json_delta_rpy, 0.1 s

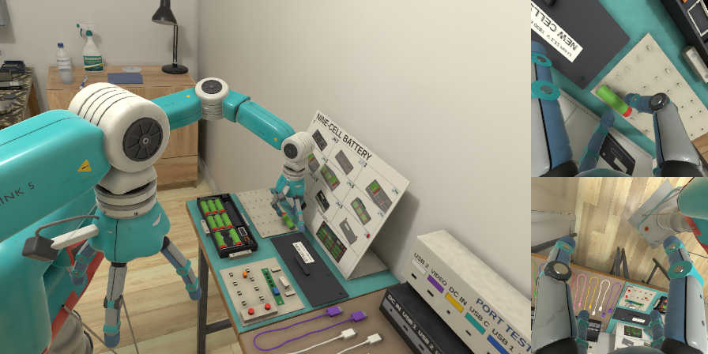R 345 -238 329, 0 0 -100, 0 100 0, 126, tips 0 -73 123, 72 0 123, 0 72 123, -72 0 123. L 562 315 54, 0 0 -100, -89 -46 1, 22, tips 0 18 123, 95 0 109, 0 -18 123, -93 0 111. Base. Camera 484 -544 699, 1 85 -53, 99 6 11

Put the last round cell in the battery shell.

{"left": {"position": {"x": 3.0, "y": 2.0, "z": -1.0}, "rotation": {"roll": 0.2, "pitch": 0.1, "yaw": 0.0}}}
